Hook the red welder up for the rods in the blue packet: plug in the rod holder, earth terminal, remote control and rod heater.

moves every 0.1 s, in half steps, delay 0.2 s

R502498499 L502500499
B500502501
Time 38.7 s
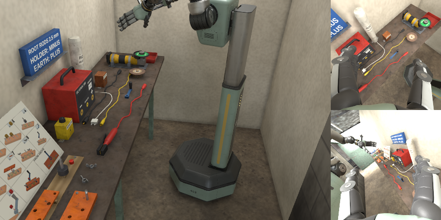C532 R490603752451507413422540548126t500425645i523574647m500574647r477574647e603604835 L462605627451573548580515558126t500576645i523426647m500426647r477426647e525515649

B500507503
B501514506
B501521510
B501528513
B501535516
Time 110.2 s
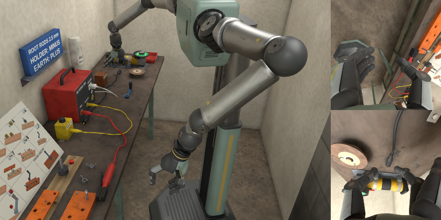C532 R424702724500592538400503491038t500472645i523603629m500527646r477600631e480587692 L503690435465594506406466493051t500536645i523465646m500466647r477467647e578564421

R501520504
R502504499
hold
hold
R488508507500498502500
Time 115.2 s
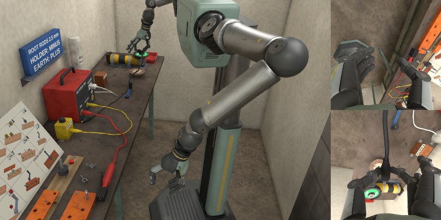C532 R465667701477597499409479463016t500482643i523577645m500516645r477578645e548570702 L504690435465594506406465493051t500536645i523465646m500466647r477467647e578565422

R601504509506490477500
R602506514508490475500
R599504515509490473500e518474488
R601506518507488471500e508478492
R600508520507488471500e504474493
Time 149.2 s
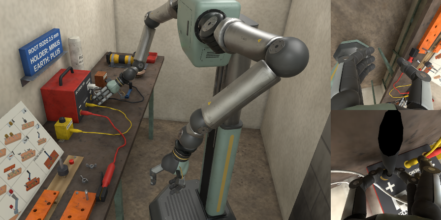C532 R406715625423556470511465407012t500486642i523578645m500516645r477579645e483613685 L504690435465594506406465493051t500536645i523465646m500466647r477467647e578565421

R466490504
R464490503
R464488503
hold
R464488503499504504500
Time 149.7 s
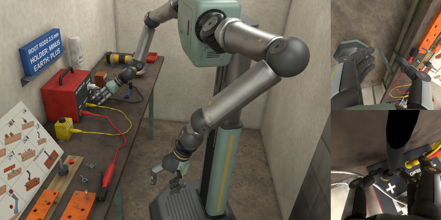C532 R405715625423556469512465407011t500487641i523580644m500516646r477579645e483613684 L504690435465593506406465493051t500536645i523465646m500466647r477467647e578565421

hold
hold
R472486503
R481486501
R487488501
R496488501
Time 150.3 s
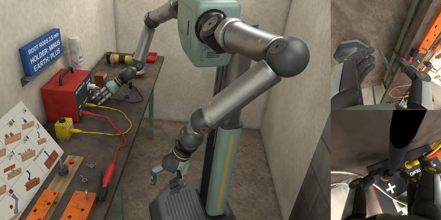C532 R405715625423556469512465407011t500488641i523579644m500516646r477579645e483613684 L504690435465593506406465493051t500536645i523465646m500466647r477467647e578565421

R502488500
R504488499
R504490499
hold
hold
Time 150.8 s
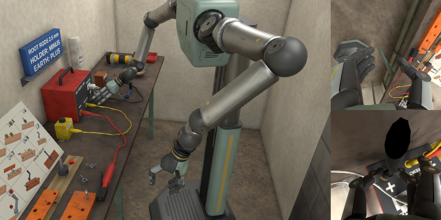C532 R405715625422555470511465407011t500487642i523578645m500515646r477579645e483613685 L503690435465594506406466493051t500536645i523465646m500466647r477467647e578565421

R511496499
R516502500
R516504500
hold
R516502500
hold
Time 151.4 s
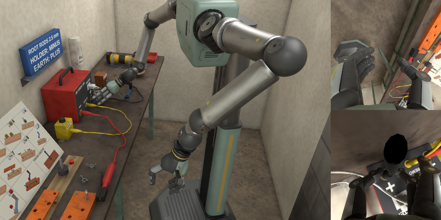C532 R405715625421554471511465407011t500486642i523578645m500515646r477579645e484614685 L503690435465594506406466493051t500536645i523465646m500466647r477467647e578564421

hold
R504498501500500500500
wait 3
R502498500
hold
hold
R502498500
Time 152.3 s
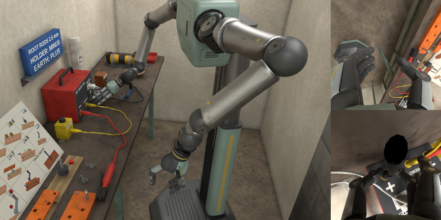C532 R405715625421554470511465407011t500487642i523578645m500515646r477579645e484614685 L504690435465594506406466493051t500536645i523465646m500466647r477467647e578564421

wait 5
Rt500521490m500466481
Rt500504499m500493498
Rt500499500m500499500
Rm500500499
Rt500500499m500499499
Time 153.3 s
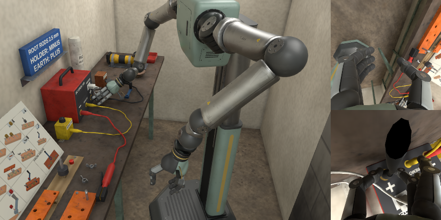C532 R405715625421554470511465407014t500485643i523577645m500517647r477579645e484614685 L504690435465594506406466493051t500536645i523465646m500466647r477467647e578564421

Rt500500499m500499499
Rt500497500m500502500
Rt500492501i500512494m500506500r500511494
Rt500489502i500512493m500507500r500514492
Rt500492502i500523485m500504500r500514492
Rt500497502r500511492
Rt500499501r500509493
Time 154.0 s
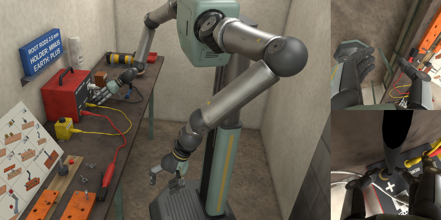C532 R405715625421554471511465407030t500476644i523587640m500524646r477589640e484614685 L504690435465594506406466493051t500536645i523465646m500466647r477467647e578565421

R510496501t500499500m500501500r500508493
R531488500500500498500t500499500r500506495
R550478498i500501499
R556468498
R559456495503498495500t500497500m500503500
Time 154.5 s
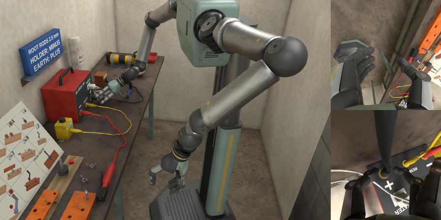C532 R409713624422555471510465407034t500474645i523602630m500525647r477602630e485613686 L504690435465594506406466493051t500536645i523465646m500466647r477467647e578564421

R564442492513498481500t500494500m500505500
R561434489519498468500
R552436489521498466500m500503500
R546442489521496468500
R544448491519496468500
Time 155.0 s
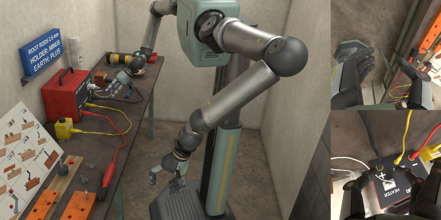C532 R426699622432570476506473404043t500469645i523603629m500529647r477603629e491600695 L504690435465594506406465493051t500536645i523465646m500466647r477467647e578565421

R539450492518498470500
R537454493518498472500e466480489
R537454493518498472500
R534456496520500472500
R532460498519500476500
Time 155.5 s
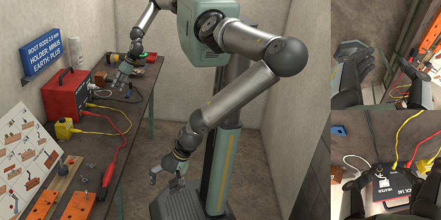C532 R437687620454588488505489401045t500468645i523603629m500530647r477603629e490589697 L504690435465594506406466493051t500536645i523465646m500466647r477467647e578565421

R516474500512502485500
R505490503
hold
hold
hold
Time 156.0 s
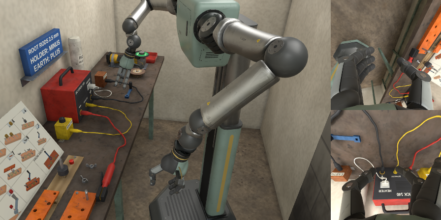C532 R443680619467594497503498400045t500468645i523603629m500530647r477603629e479589691 L504690435465594506406466493051t500536645i523465646m500466647r477467647e578565421

hold
hold
R502498500
hold
hold
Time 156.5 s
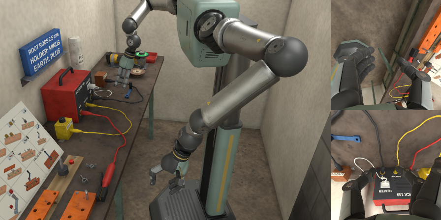C532 R443680619467595497503498400045t500468645i523603629m500530647r477603629e479589690 L504690435465594506406466493051t500536645i523465646m500466647r477467647e578565421

hold
hold
hold
hold
hold
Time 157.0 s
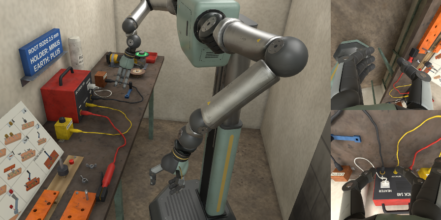C532 R443680619467595497503498400045t500468645i523603629m500530647r477603629e479589690 L504690435465594506406466493051t500536645i523465646m500466647r477467647e578565421

hold
hold
hold
hold
hold
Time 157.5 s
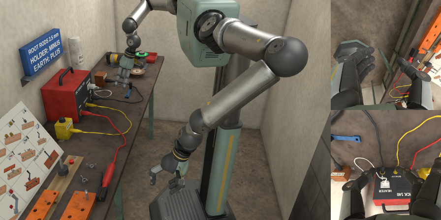C532 R443680619467595497503498400045t500468645i523603629m500530647r477603629e479589690 L504690435465594506406466493051t500536645i523465646m500466647r477467647e578565421

done
